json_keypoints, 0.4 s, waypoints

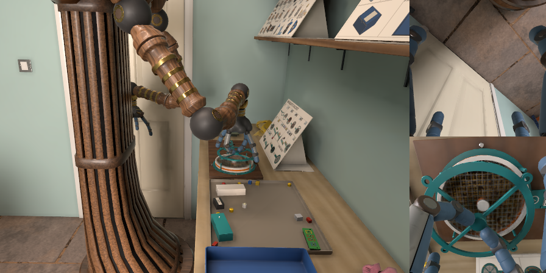R 486 -5 86, 0 -1 -100, 73 68 -1, 20, tips 0 -20 163, 121 0 174, 0 20 163, -121 0 175. L -117 519 0, 0 0 -100, 0 -100 0, 195, tips 0 110 179, 110 0 179, 0 -110 179, -110 0 179. Base. Camera 337 -1375 611, 0 95 -31, 100 1 2
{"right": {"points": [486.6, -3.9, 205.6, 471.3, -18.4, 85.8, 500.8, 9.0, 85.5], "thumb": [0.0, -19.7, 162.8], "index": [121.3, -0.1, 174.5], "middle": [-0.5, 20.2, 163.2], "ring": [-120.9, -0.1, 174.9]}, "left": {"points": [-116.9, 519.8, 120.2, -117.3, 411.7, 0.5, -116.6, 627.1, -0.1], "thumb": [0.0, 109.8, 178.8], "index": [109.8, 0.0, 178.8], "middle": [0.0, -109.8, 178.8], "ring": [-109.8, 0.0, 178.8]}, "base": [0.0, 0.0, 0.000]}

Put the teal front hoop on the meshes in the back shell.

{"right": {"points": [480.5, 6.7, 188.5, 471.0, -2.3, 68.5, 489.9, 15.4, 68.5], "thumb": [0.0, -15.8, 161.1], "index": [121.3, -0.1, 174.8], "middle": [1.5, 15.2, 160.2]}, "left": {"points": [-117.1, 519.6, 120.2, -117.4, 411.6, 0.4, -116.7, 627.0, 0.0]}, "base": [0.0, 0.1, 0.000]}
